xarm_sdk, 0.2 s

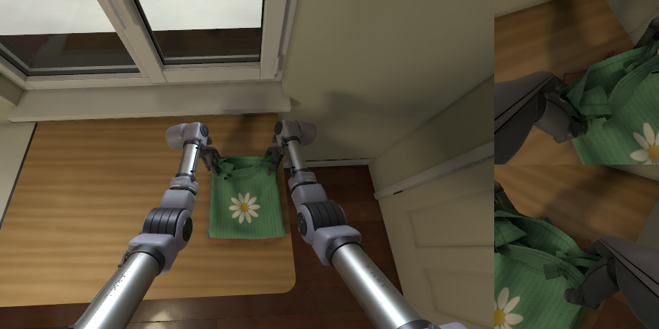R 510 -95 77, -69 35 -64, 72 20 -66, 29, tips 15 25 124, 22 69 125, 5 69 125, -13 69 121, -33 69 109. L 510 102 78, -68 -35 -64, -72 20 66, 23, tips 15 -29 124, 22 -67 126, 5 -67 125, -12 -64 121, -32 -65 110. Base. Camera 216 -2 893, 36 -1 -93, -4 -100 0
right.set_servo_cartesian([509.9, -94.9, 77.3, -133.7, -23.0, 83.2])
right.set_gripper_position(257)
right.move_thumb(15.1, 24.8, 124.5)
right.move_index(22.4, 68.8, 125.3)
right.move_middle(5.0, 68.9, 125.1)
right.move_ring(-12.7, 68.9, 121.2)
right.move_little(-32.8, 69.4, 109.5)
left.set_servo_cartesian([509.6, 101.5, 78.3, 133.9, -23.0, -83.2])
left.set_gripper_position(201)
left.move_thumb(15.2, -28.9, 124.4)
left.move_index(22.2, -66.6, 125.7)
left.move_middle(5.0, -66.6, 125.2)
left.move_ring(-12.3, -63.7, 121.4)
left.move_little(-31.8, -65.0, 109.6)
base.move(0.0, 0.0, 0.0)

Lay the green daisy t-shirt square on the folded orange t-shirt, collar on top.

right.set_servo_cartesian([516.2, -94.8, 78.2, -134.8, -23.1, 84.1])
right.set_gripper_position(267)
right.move_thumb(15.2, 24.6, 124.4)
right.move_index(22.3, 69.7, 125.3)
right.move_middle(5.0, 69.0, 125.0)
right.move_ring(-12.6, 69.6, 121.1)
right.move_little(-32.5, 70.4, 109.5)
left.set_servo_cartesian([514.9, 101.5, 79.0, 135.1, -23.2, -84.0])
left.set_gripper_position(269)
left.move_thumb(15.2, -24.2, 124.4)
left.move_index(22.2, -69.6, 125.7)
left.move_middle(5.0, -69.6, 125.2)
left.move_ring(-13.1, -69.9, 121.4)
left.move_little(-33.0, -70.3, 109.6)
base.move(0.1, 0.0, 0.0)
